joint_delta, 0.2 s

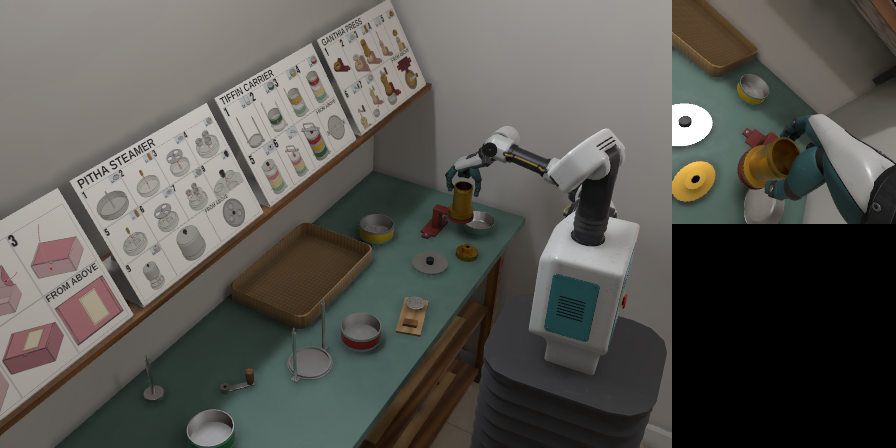R joints 11 72 80 76 -59 -10, 450 -628 180, 0 0 -100, 100 -2 0, 67, tips 15 5 125, 24 88 125, 6 88 126, -10 40 65, -21 39 59. Torso joints 369. Base. Camera -123 1372 1457, 38 -73 -57, -89 -46 0

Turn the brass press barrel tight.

R638438388541367237501t500500500i500500500m500500500r500500501l500500500 B500500500
